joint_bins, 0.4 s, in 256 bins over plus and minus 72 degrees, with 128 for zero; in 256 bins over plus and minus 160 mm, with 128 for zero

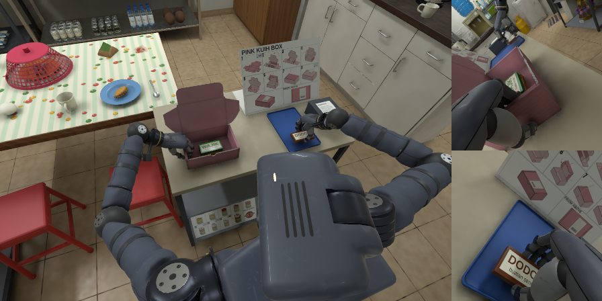R joints 52 82 -57 114 61 -57 39, 508 -395 827, 0 0 -100, 100 -2 0, 45, tips 16 17 124, 21 77 126, 4 77 125, -13 76 122, -28 74 109. L joints 59 30 -49 69 103 -83 -70, 578 115 804, -3 -23 -97, 12 97 -23, 5, tips 16 -37 124, 20 -57 125, 4 -58 124, -12 -57 120, -27 -59 109. Torso joints 567. Base. Camera 2 169 1596, 56 -22 -80, -34 -94 3

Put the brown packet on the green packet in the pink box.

131 128 131 129 132 124 126 80 128 128 128 128 128 128 128 128 128 128 128 128 128 128 128 128 128 128 128 128 128 128 0 128 128 128 128 128 128 128 128 128 128 128 128 128 128 128 128 128 128 128
